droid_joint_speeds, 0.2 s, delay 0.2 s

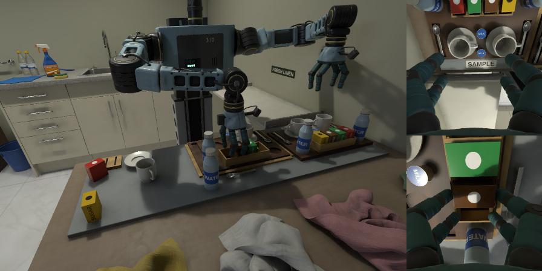R joints 80 17 -91 91 80 -85 75, 448 -1 72, 0 2 -100, 100 -1 0, 52, tips 18 -34 131, 19 34 131, -19 29 131, -19 -28 131. L joints 124 87 -112 114 -83 101 -65, 390 398 222, 0 0 -100, -5 -100 0, 79, tips 19 48 131, 19 -47 132, -19 -48 131, -19 48 131. Torso joints 681. Base. Camera 984 -259 420, -86 25 -45, 30 95 -4

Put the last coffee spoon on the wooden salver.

[0.01, 0.00, 0.01, 0.01, 0.01, -0.01, 0.01, 0.46, 0.000, 0.000, 0.000, 0.000, 0.000, 0.000, 0.000, 0.000, 0.000, 0.000, 0.000, 0.000, 0.00, 0.00, 0.00, 0.00, 0.00, 0.00, 0.00, 0.29, 0.000, 0.000, 0.000, 0.000, 0.000, 0.000, 0.000, 0.000, 0.000, 0.000, 0.000, 0.000, 0.000, 0.000, 0.000, 0.00]
